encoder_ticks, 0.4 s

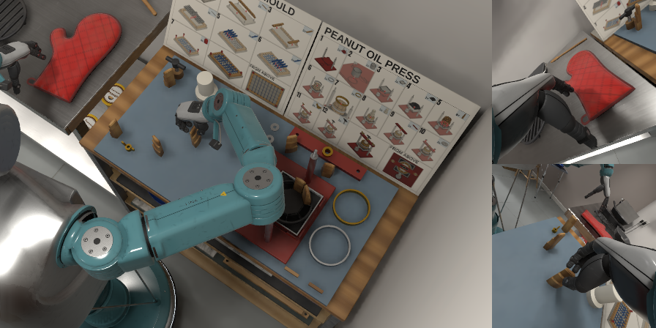R joints 93 49 -112 93 126 -44 -67, 460 -182 91, 0 3 -100, 3 100 3, 19, tips 15 29 125, 24 64 126, 6 64 125. L joints 11 39 -8 134 28 -93 31, 415 282 122, 0 0 -100, -100 0 0, 96, tips 15 12 123, 21 -106 124, 4 -106 125. Torso joints 362. Base. Camera -57 -578 1387, 34 16 -92, 42 -91 -1
3106,2605,779,3102,3479,1546,1290,19,15,29,125,24,64,126,6,64,125,2176,2491,1961,3569,2365,995,2396,96,15,12,123,21,-106,124,4,-106,125,362,0,0,2048

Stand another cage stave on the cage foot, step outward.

3110,2605,776,3105,3477,1546,1294,14,15,34,125,24,60,126,6,61,125,2177,2491,1962,3570,2367,993,2397,96,15,12,123,21,-106,124,4,-106,125,360,0,0,2048
